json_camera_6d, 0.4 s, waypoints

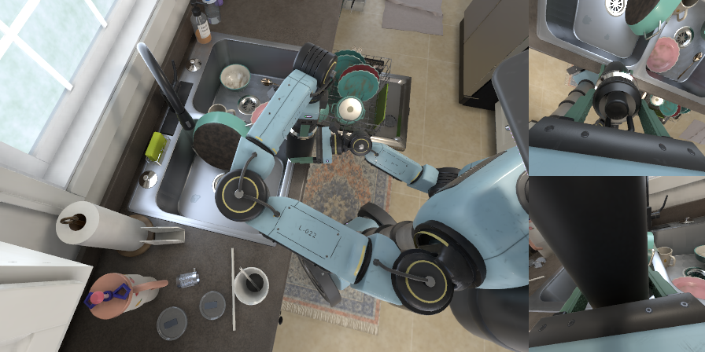R 101 -96 906, -97 4 25, 5 -94 33, 84. L 110 -156 741, 4 32 94, 8 -94 32, 73. Camera 1833, -3 -32 -95
{"right": {"position": [0.101, -0.096, 0.906], "rotation": [-0.251, -0.334, -0.909, 0.047, -0.942, 0.333], "gripper": 0.084}, "left": {"position": [0.110, -0.156, 0.741], "rotation": [-0.996, -0.066, 0.065, 0.083, -0.943, 0.321], "gripper": 0.073}}

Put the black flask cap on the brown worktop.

{"right": {"position": [0.103, -0.095, 0.905], "rotation": [-0.240, -0.341, -0.909, 0.152, -0.938, 0.312], "gripper": 0.073}, "left": {"position": [0.108, -0.157, 0.737], "rotation": [-0.827, 0.542, -0.153, -0.562, -0.781, 0.272], "gripper": 0.063}}
